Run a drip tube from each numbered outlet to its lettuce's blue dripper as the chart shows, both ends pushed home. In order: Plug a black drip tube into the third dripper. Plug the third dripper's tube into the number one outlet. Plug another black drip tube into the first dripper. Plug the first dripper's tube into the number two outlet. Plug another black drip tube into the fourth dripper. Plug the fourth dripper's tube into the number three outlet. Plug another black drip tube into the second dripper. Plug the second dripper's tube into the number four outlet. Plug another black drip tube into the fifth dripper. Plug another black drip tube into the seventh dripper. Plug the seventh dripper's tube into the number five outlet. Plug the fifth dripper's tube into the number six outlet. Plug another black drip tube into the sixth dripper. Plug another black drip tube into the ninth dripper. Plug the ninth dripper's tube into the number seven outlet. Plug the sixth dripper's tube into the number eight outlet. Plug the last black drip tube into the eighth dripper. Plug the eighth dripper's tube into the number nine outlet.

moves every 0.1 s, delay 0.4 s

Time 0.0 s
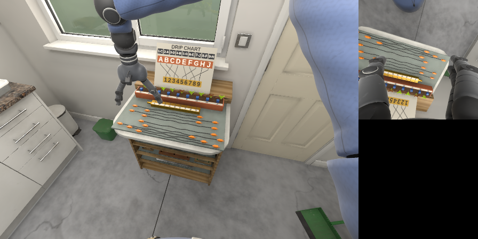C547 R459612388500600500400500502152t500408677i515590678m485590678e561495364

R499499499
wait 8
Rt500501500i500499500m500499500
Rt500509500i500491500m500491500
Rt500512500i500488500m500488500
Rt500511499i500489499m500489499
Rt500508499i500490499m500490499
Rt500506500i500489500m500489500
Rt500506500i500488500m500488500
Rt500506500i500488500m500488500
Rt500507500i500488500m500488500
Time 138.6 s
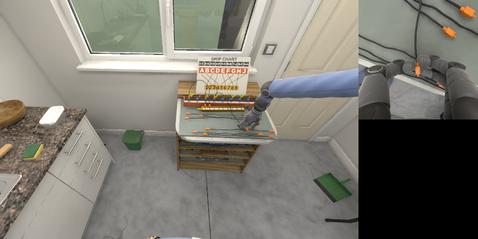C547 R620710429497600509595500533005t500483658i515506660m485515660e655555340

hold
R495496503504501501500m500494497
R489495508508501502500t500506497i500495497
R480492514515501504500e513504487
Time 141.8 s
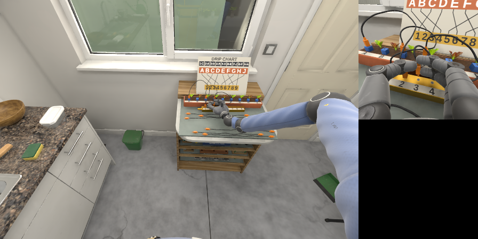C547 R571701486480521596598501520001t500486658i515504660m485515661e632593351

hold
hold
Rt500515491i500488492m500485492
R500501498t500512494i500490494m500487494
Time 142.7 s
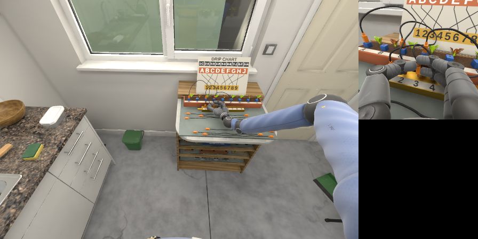C547 R571703486480522596598500521001t500486658i515504660m485515661e631595351

Ri500495497
Rt500507496m500493496
Rt500507497
Rt500508496i500494497m500493497
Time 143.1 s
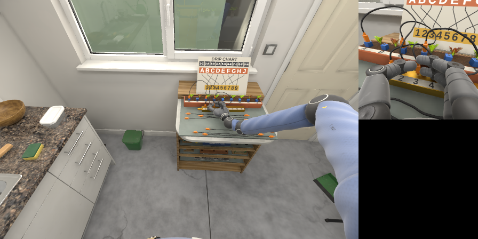C547 R572703485480521596598500520002t500485659i515504660m485514662e632595351

R500503498t500511494i500492495m500491495
R500504498m500490495
hold
hold
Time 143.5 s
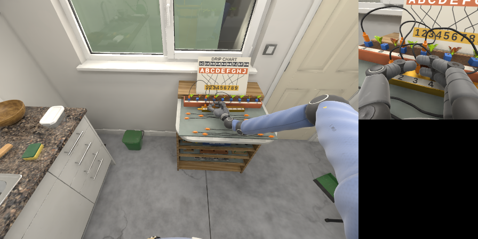C547 R572703485480521596598500520002t500485659i515504660m485514661e632595351

R500502498t500510495i500494496m500492496
R500501499t500503497i500503498m500498498
Rt500496499i500512499m500505499
Rt500494500i500515500m500507500
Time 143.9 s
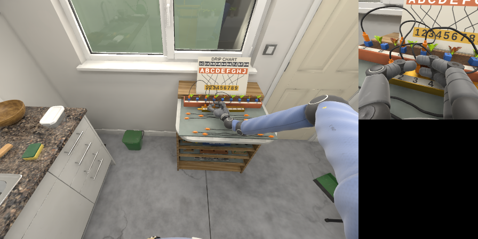C547 R572704485480521596598500520001t500485659i515504660m485513660e632595351

Rt500493501i500514501m500507500
Rt500496500i500507501m500504500
Rt500499500i500502500m500501500
hold
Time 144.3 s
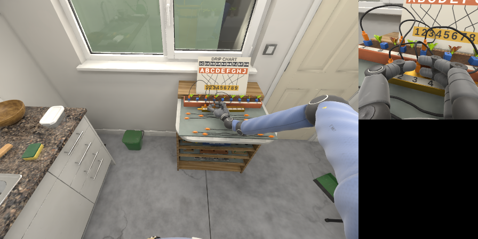C547 R573704484480522596598500520008t500483658i515511659m485515660e632595351

hold
R499498499
R498496500
R497493502
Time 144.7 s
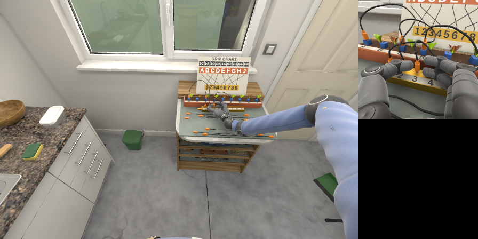C547 R572705484480522596598500520020t500478659i515521660m485520660e632596350

R497492503501500500500
R497495501
hold
hold
hold
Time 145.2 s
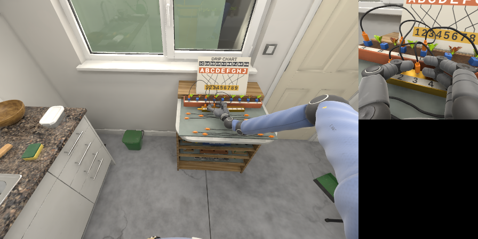C547 R572703485480522596598500520020t500478659i515521660m485520660e632595350

Rt500505500i500496500m500496500
R500498499499500500500t500506500i500495500m500495500
Ri500495500m500495500
Rt500504500i500495500m500495500
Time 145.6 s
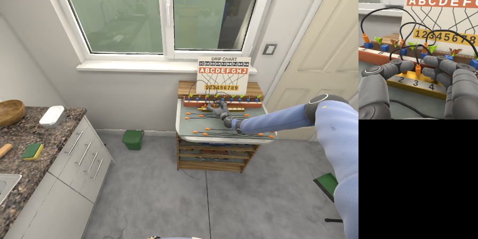C547 R572703485480521596598500520020t500478659i515521660m485520660e631595351

Rt500503500i500495500m500495500
Rt500498500i500495500m500501500
Ri500495500
Ri500495500m500501499
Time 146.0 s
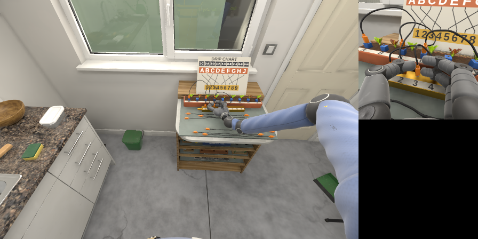C547 R572702485480522596598500520010t500483659i515516660m485516660e632594351

Ri500495500
Ri500495500
Rt500501499i500501500
Rt500505498i500498499m500497499
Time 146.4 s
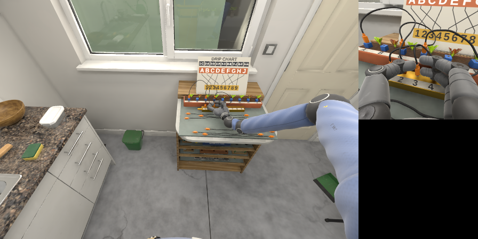C547 R572703485480522596598500520008t500483659i515510660m485515660e632594351

Rt500504500i500497500m500497500
Rt500501500m500499500
Rt500504498i500497498m500497499
R499500499t500512493i500492494m500491496
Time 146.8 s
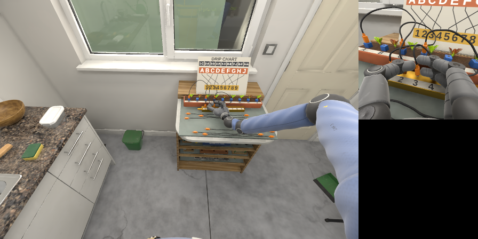C547 R572703485480522596598500520006t500482659i515506660m485515660e632594351

R498503499501500500500t500518489i500487491m500487493
R498506499m500487493
R498510498t500518488i500486491m500485492
R498513498t500520486i500485490m500483491
